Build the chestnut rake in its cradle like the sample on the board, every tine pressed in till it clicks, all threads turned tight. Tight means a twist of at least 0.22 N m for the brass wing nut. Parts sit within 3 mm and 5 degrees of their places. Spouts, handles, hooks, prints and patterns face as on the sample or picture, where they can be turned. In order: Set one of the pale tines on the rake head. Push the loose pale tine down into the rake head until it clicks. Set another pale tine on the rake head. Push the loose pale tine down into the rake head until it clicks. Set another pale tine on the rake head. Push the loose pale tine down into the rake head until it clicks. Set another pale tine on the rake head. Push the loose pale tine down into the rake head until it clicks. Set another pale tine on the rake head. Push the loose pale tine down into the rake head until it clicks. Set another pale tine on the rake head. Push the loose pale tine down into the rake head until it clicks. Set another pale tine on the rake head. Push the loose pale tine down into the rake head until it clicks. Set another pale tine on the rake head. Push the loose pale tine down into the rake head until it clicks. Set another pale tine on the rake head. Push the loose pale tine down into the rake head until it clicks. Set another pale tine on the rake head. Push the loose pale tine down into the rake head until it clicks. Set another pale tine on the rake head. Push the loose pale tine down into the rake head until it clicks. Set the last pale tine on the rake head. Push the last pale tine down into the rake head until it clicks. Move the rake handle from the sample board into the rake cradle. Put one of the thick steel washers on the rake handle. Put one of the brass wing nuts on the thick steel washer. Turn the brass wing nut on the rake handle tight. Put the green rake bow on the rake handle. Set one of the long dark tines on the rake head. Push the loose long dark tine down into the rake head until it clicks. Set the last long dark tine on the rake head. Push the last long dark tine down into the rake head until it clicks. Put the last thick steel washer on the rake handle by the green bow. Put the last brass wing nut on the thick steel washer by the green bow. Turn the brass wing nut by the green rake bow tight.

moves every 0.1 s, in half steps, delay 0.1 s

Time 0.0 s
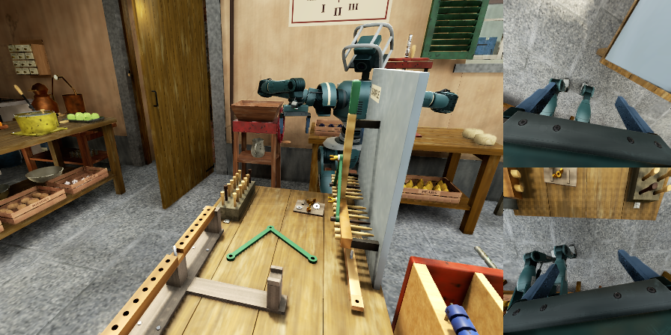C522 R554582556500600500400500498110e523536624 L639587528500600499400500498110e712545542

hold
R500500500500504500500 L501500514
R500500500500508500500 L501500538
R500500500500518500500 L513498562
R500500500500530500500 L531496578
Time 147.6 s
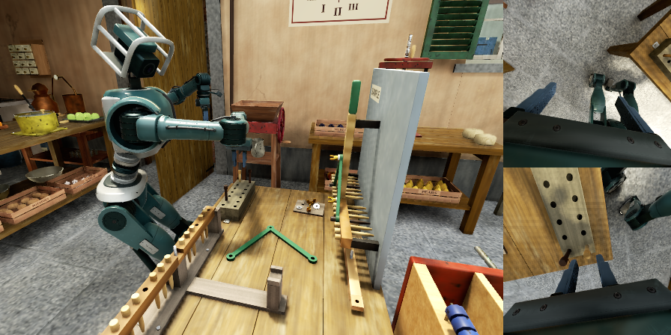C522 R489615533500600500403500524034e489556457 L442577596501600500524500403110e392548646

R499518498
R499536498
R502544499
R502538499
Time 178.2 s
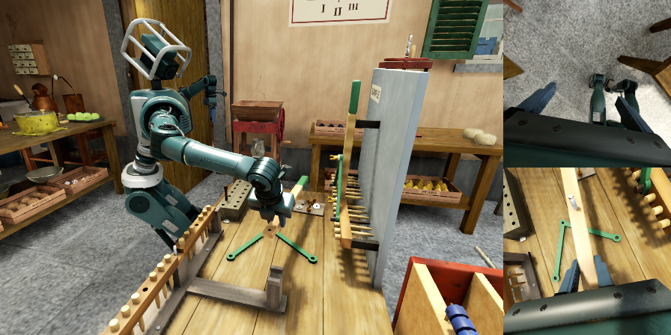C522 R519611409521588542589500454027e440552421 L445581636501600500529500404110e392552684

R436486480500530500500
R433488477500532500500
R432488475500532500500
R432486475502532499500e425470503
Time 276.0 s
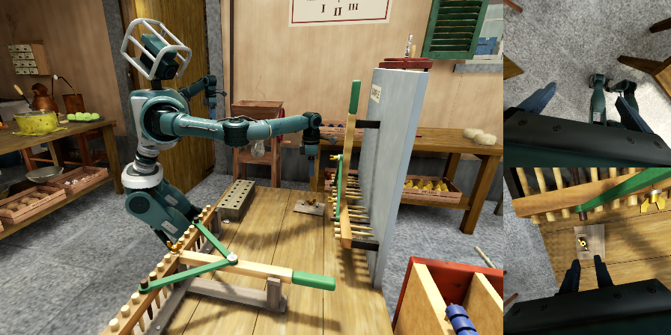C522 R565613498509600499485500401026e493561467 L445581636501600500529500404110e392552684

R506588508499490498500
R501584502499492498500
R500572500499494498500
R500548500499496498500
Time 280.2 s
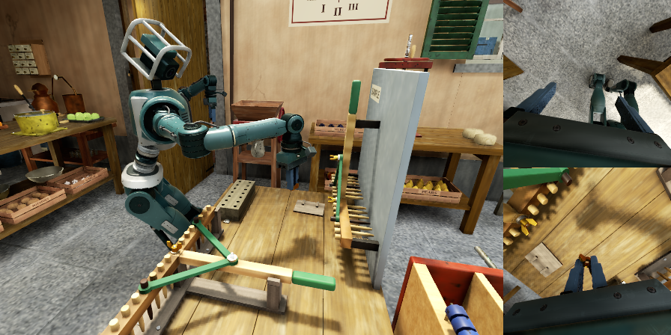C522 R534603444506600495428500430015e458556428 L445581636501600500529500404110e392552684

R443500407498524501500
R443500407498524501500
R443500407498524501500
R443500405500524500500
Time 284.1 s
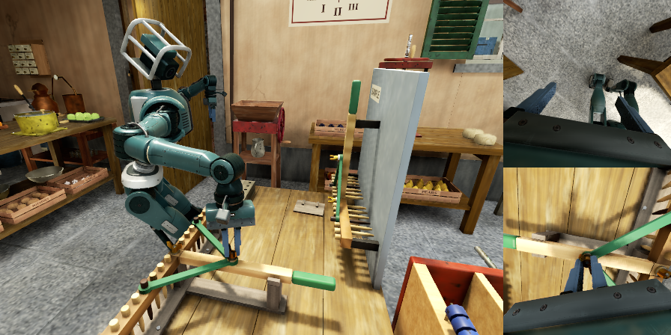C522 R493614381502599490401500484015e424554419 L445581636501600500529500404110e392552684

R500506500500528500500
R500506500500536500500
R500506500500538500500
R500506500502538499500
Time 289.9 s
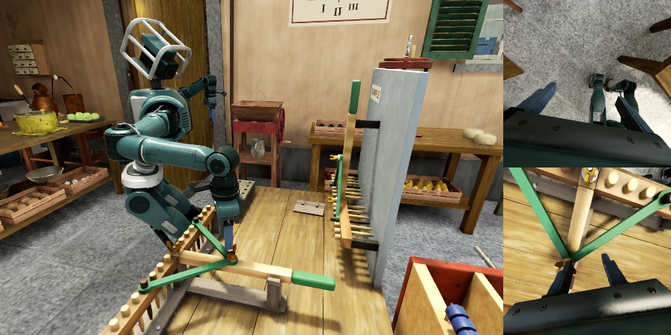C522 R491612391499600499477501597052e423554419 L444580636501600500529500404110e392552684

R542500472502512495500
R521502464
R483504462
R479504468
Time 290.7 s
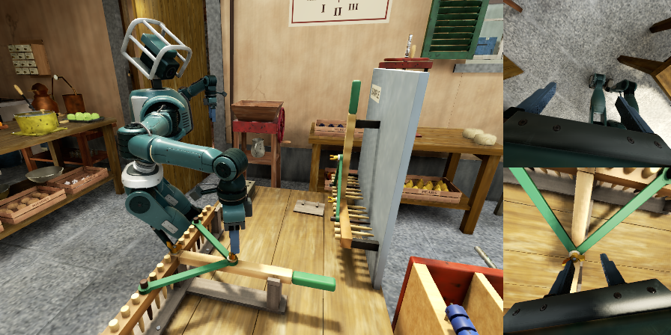C522 R494611387500600503484497599048e426554419 L445581637501600500529500404110e392552684

R493506468494474501500
R492508473495466502500
R491508480496466502500
R493508479496466502500
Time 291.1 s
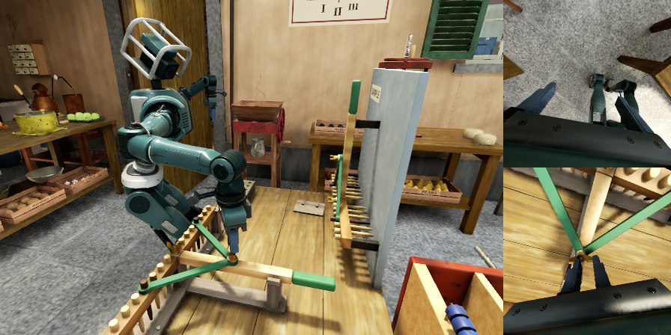C522 R493611384501600502463498593022e427553419 L445581637501600500529500404110e392552684

R494508476496466500500
R495508474496466500500
R495510469494466501500e504510498
R496510467494466501500e505508502
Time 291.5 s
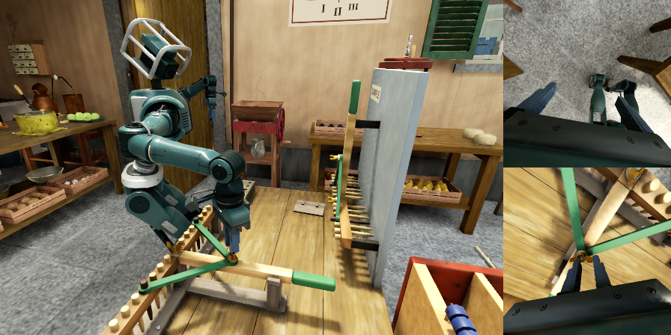C522 R493611384500600503443497582022e428554419 L444581637501600500529499404110e392552684

R497510464493474499500
R500510465493518499500
R500510465491566500497
R498510466489594500509
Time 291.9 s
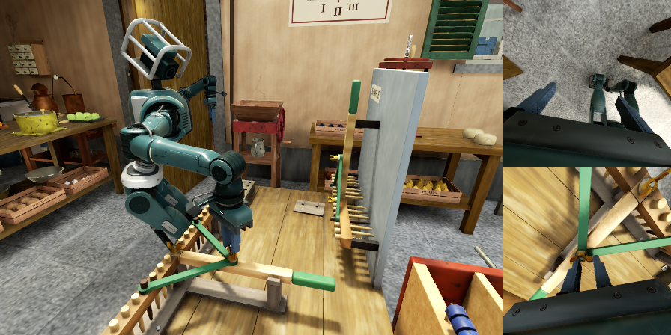C522 R493611384500600505442496582023e429554419 L444581637501600500529499404110e392552684

R495510465490604502500
R493510464492606501500e499502498
R489510465491606504500e497506499
R485510467491608504500
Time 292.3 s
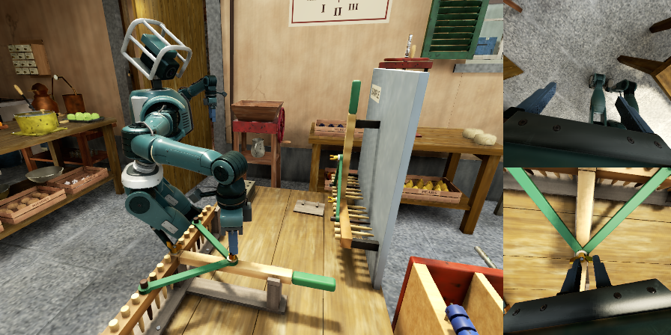C522 R495611383501600504520496598022e429554419 L445581637501600500529499404110e392552684

R484510468492606506500
R481510471493596505500
R477510473493586505500
R476510476494574507500
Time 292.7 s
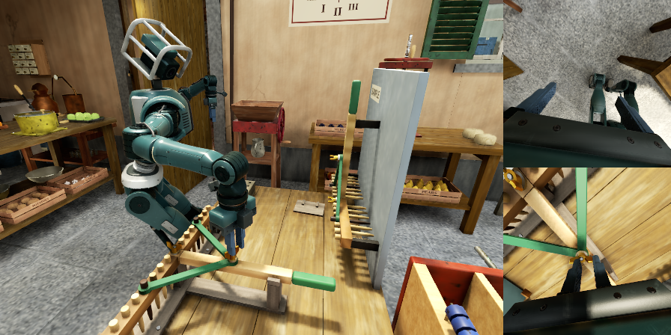C522 R496611382503600503573496568022e429554419 L445581637501600500529500404110e392552684

R475510478496558506500
R474510481496534506500e492506497
hold
R476510485
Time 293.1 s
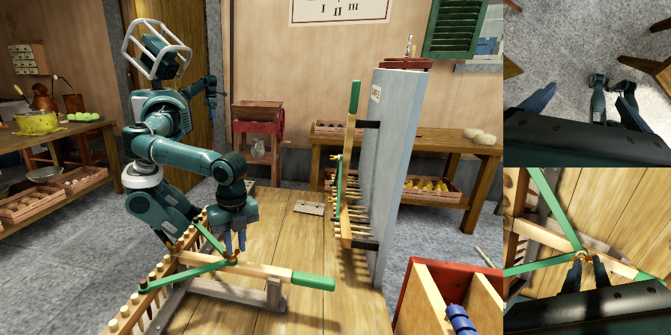C522 R495611381503600502592496540022e429554419 L445581637501600500529500404110e392552684

hold
R476510485497504508500
R476510485497516508500
R476510485497528508500
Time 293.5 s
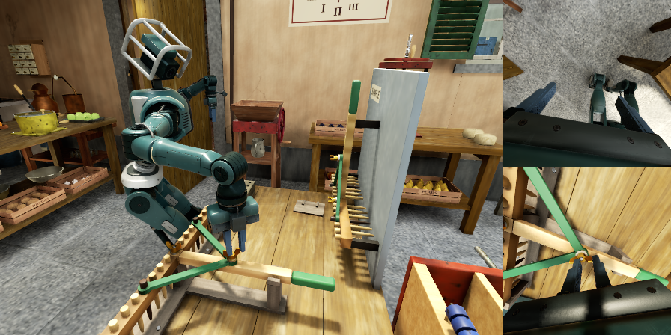C522 R495611381503600501594497533022e429554419 L445581637501600500529500404110e392552684

R476510485496534506500
R475510487499532507500
R475510489499522507500
hold
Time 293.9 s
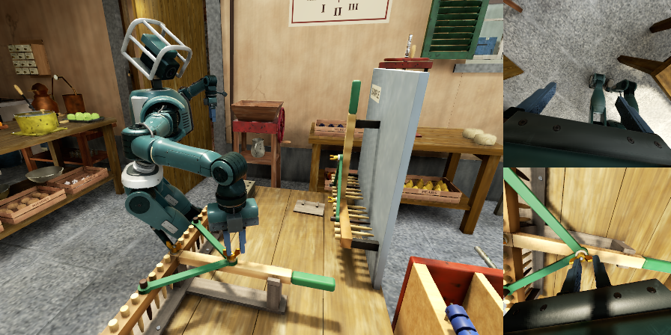C522 R495611380503600501599497516021e429554419 L445581636501600500529500404110e392552684

hold
R474510492499518507500
R474510492499536507500
R475510493499544507500
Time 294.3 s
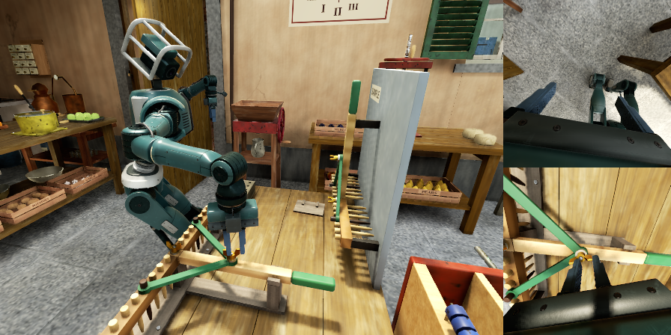C522 R495611380504600500600496505021e429554419 L445581636501600500529500404110e392552684

R476510495501542508500
R477510497501528508500
hold
R478510501
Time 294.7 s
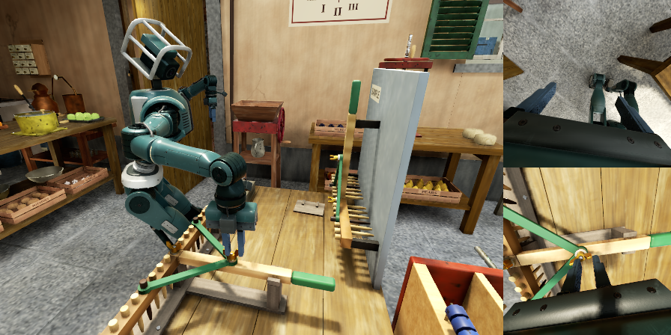C522 R495611379503600499599497485022e429553419 L445581636501600500529500404110e392552684

hold
R478510501501504508500
R478510501503522507500
R481510502503542507500
R481510502503552507500e497506499
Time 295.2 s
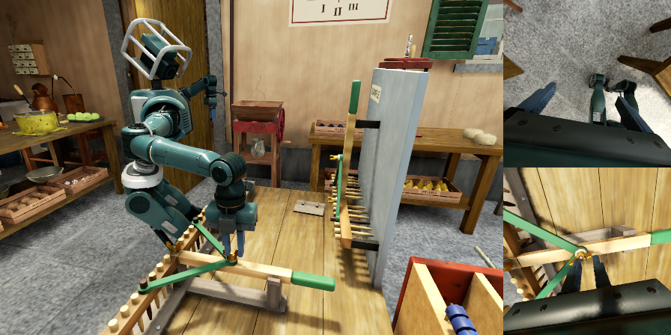C522 R494612379503600500597497475020e429553419 L445581636501600500529500404110e392552684

R485508505502550505500
R488508508502532505500
hold
hold
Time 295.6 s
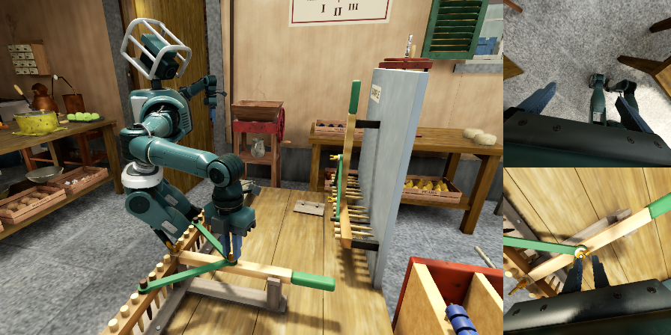C522 R493612378502600499586497449019e428554419 L445581636501600500529500404110e392552684

R491508510504520505500
R491508510504540505500
R492508512504550505500
R494508511503550503500
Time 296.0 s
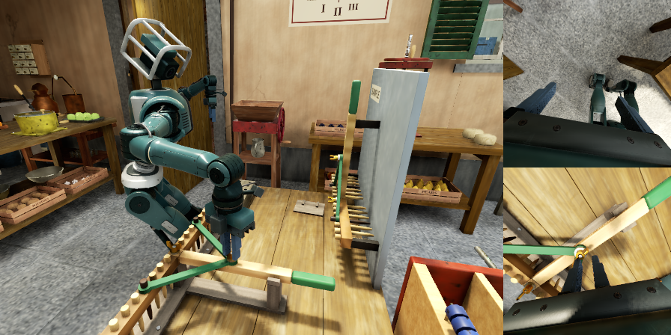C522 R493612377501600498575498434019e428553419 L445581636501600500529500404110e392552684

R498508514505550502500
R500508515505546502500
R503508516505528502500
hold
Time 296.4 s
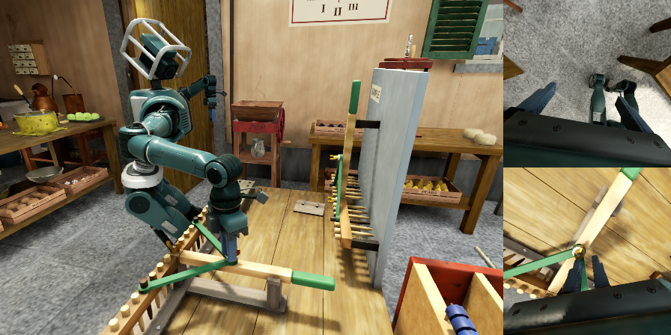C522 R491612377501600498547498412019e428553419 L444580636501600500529500404110e392552684

hold
R505508517504520500500
R507508516504540500500e502508499
R508508518504548500500
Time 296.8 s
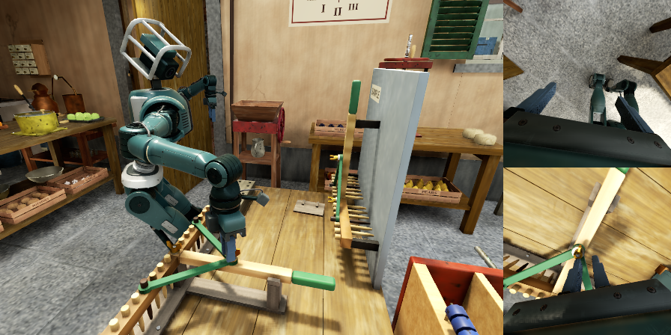C522 R491612377501600498537498407019e428553419 L444580636501600500529500404110e392552684

R513508518504548500500
R514506518506548499500
R517506519505544498500
R520506520505528496500
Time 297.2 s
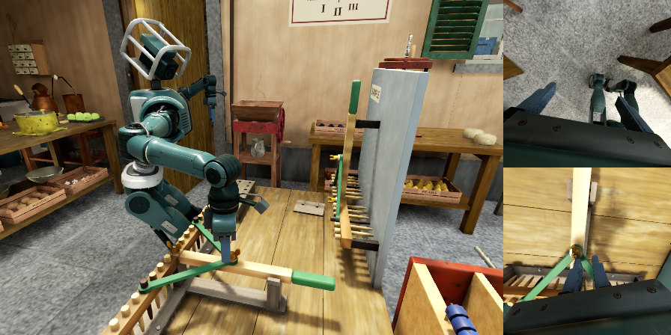C522 R490612376499600498501498400019e428553419 L444580636501600500529500404110e392552684

hold
R524506520
hold
R524506520505500496500
R524506520505504496500
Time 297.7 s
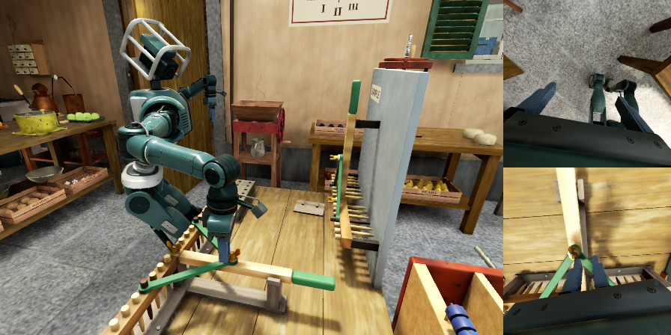C522 R489612376498600498492498400019e428553419 L444580636501600500529500404110e392552684

R527504521505510496500
R527492521
R527480521504496494500
R525478522504464494500
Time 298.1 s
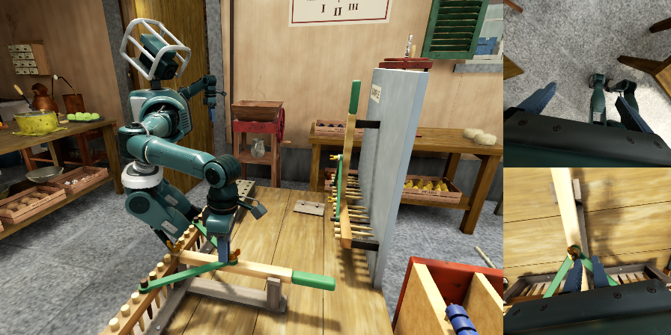C522 R489612376497600498488498401019e428553419 L444580636501600500529500404110e392552684

R522480521507432495500
R520488520507412495500e506504499
R517494519507404495500e502506499
R512494517505400498500e502506499
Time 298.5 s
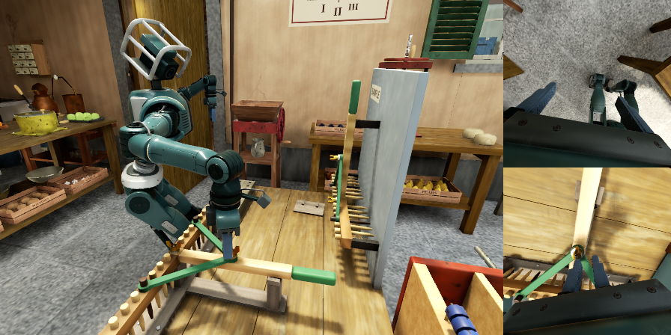C522 R492610377499600498536498407020e428553419 L445580636501600500529500404110e392552684

R506496515504400500500e503502501
R501496513504400500500e500500500
R495498509505402502500e498502501
R491498504503402503500e498500501
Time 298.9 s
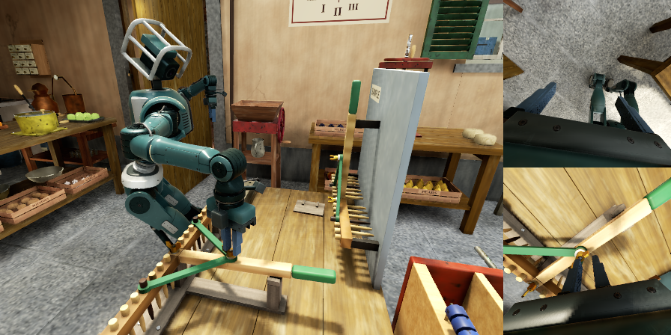C522 R494609379501600499589498455020e429553419 L445581636501600500529500404110e392552684

R488500499501402502500e497498499
R484502494499402503500e497504497
R483502490500404504500
R482504488498402505500
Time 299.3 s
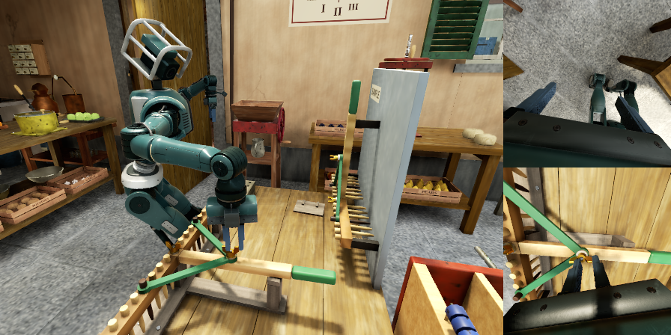C522 R495608381502600501597497524020e429554419 L445581637501600500529500404110e392552684

R481504487497402503500
R483502492497402503500
R483502492497402503500
R485502491497406503500
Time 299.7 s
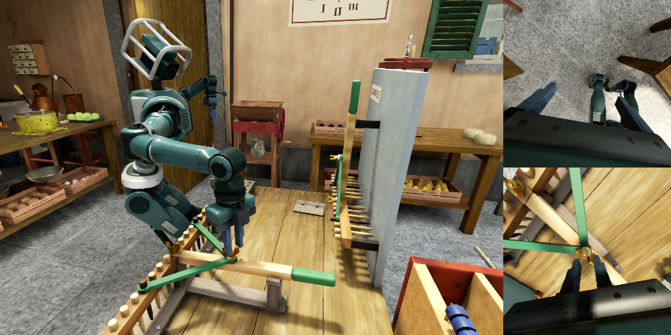C522 R494609380502600501558498582023e428553419 L445581636501600500529500404110e392552684

R493502494498416501500e499504498
R500508500498448501500
R500514500
R500516500
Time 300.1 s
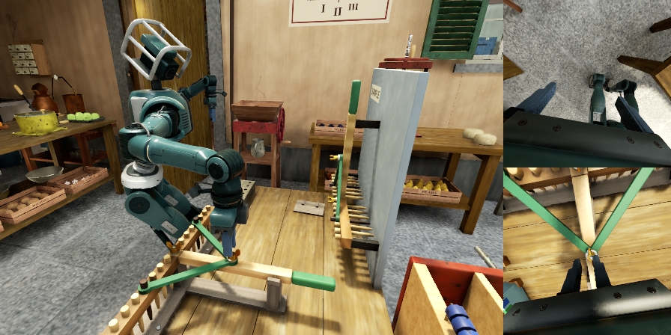C522 R492610379501600500513500599022e428554419 L445581636501600500529500404110e392552684

R500516500501502502500
R500510500500518500500
R502506499500534500500
R503502501500544500500
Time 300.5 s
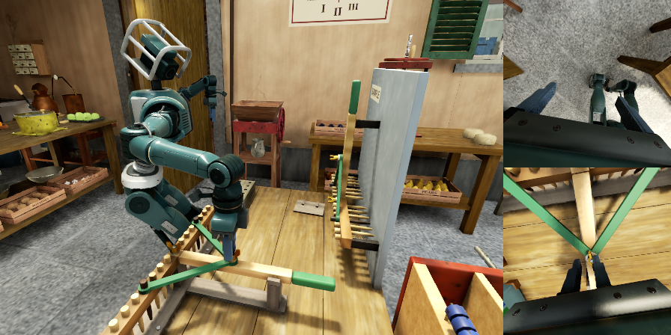C522 R492612379500600500521500598022e428554419 L445581636501600500529500404110e392552684

R504502500500546500500
R506502499499546498500
R508502499499542498500
R508502499499528498500
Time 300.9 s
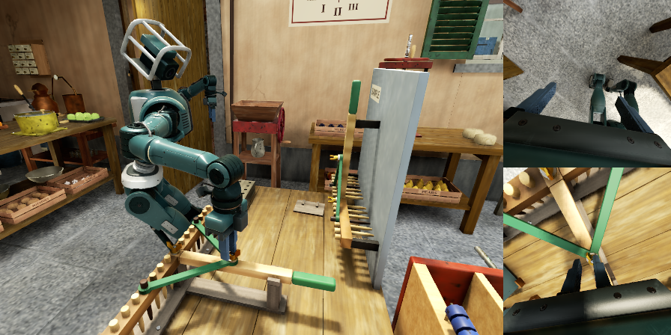C522 R491612379499600501551500586022e428553419 L444581636501600500529500404110e392552684

R510504498
hold
hold
R512504497498522496500
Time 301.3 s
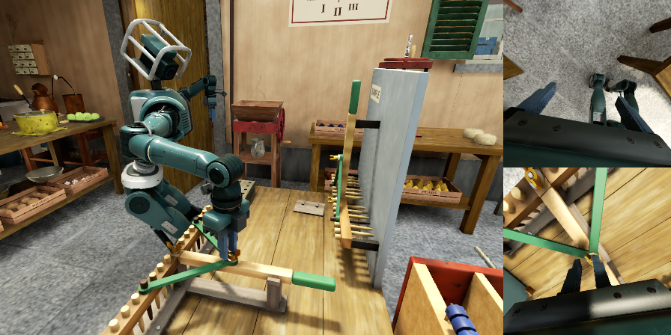C522 R491612379498600501557500582022e429553419 L444581636501600500529500404110e392552684

R512504497498542496500e497508499
R511504495497550497500
R512504493497548497500
R513504490496532495500
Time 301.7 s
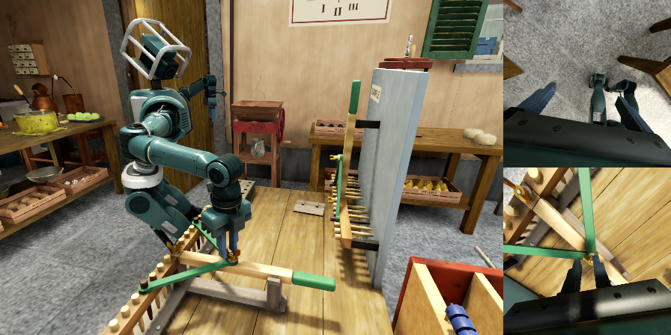C522 R491612381498600502579501561022e428554419 L444581637501600500529500404110e392552684

hold
hold
R514504487496520495500
R514504487496534495500
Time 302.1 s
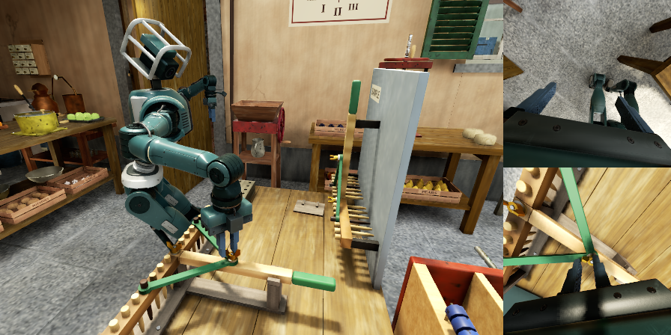C522 R491612381498600502585501553021e428554419 L444581637501600500529500404110e392552684

R513504485496528495500
hold
hold
R512504484493520494500
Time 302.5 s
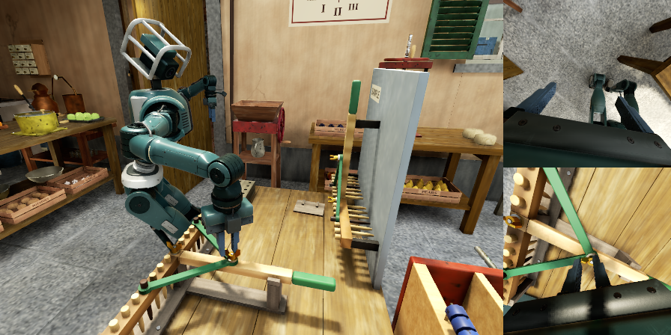C522 R491612381498600503590501544021e429553419 L444581637501600500529500404110e392552684

R512504484493534494500
R514504483493528494500
R513504481
hold
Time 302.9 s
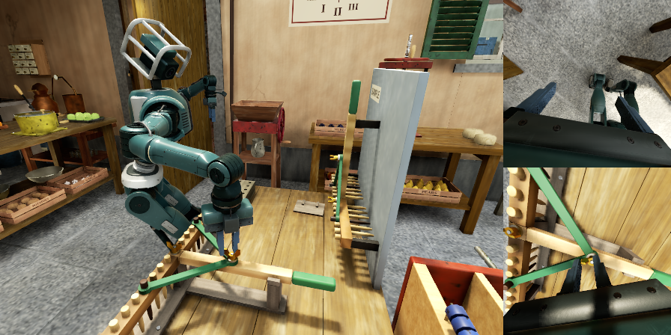C522 R491612381498600503595501531022e429553419 L444581637501600500529499404110e392552684

hold
R511504486493498494500
R507502490493492494500
R505500496493490494500
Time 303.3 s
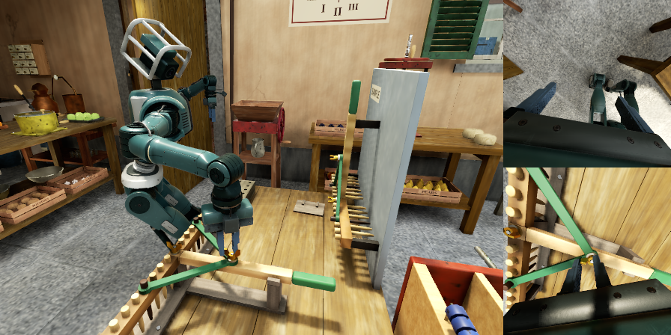C522 R491612381499600502594501534022e427553419 L444581636501600500529500404110e392552684

R503500501496490495500
R503500501497494497500
hold
hold
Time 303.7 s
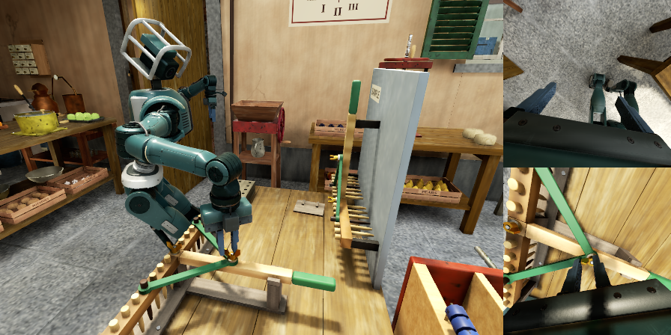C522 R490612382499600501592500539022e426553419 L445581636501600500529500404110e392552684

R502496499499496498500
R501490502499490498500
R501480502
R501476502500496500500
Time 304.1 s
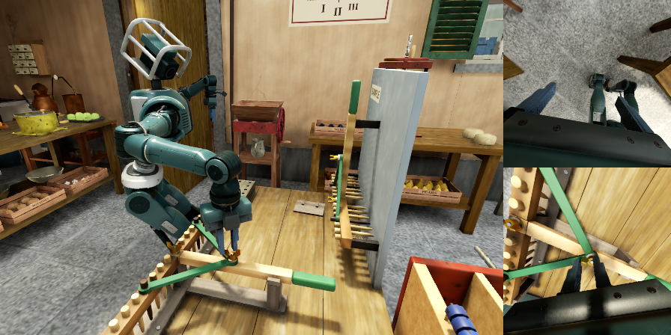C522 R490610382500600500590500543022e425552419 L445581636501600500529500404110e392552684

R502484499500488500500e502508499
R504494498500478500500
R505498498500470500500
R505498498500466500500
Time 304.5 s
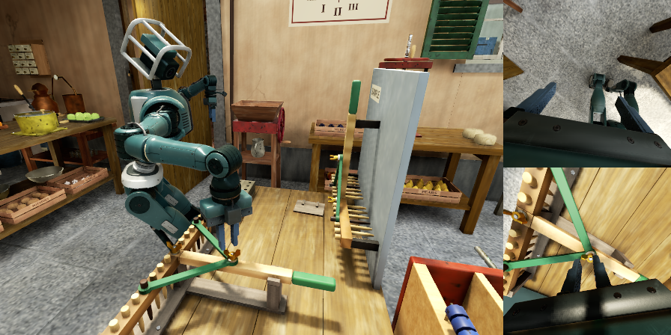C522 R491608382500600500583500555022e426553419 L445581636501600500529500404110e392552684

R505500498500466500500
R504500498500466500500
R504500498500466500500
R505500498500466500500
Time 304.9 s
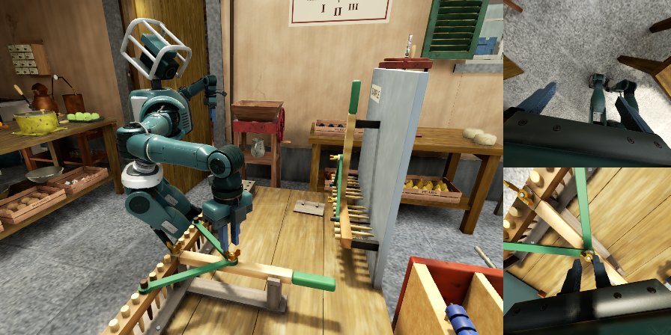C522 R492608381500600500566500575022e427553419 L445581636501600500529500404110e392552684

R506502499500468500500
R506502499500470500500
R502500499500480500500
hold
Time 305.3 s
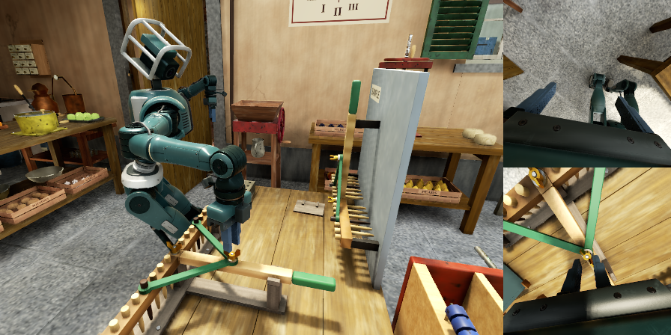C522 R493608381500600500549500587022e428553419 L445581636501600500529500404110e392552684

hold
hold
R500508500
R500516500
R499520498
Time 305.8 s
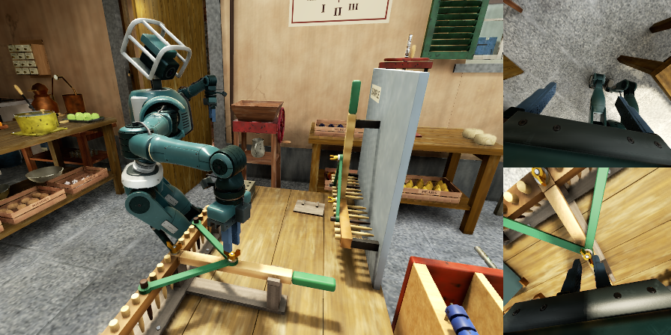C522 R493610381500600500549500587022e428553419 L445581636501600500529500404110e392552684

R499518498500506500500
R500512500500538500500
R500504500499570498500e497508497
R500500500500582500500
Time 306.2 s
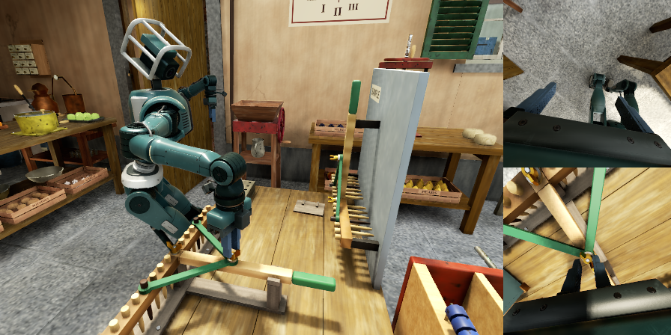C522 R493612381500600500570500571022e428553419 L445581636501600500529500404110e392552684

R500500500500578500500
R499500498500566500500
R499500498500554500500
R499500498500534500500
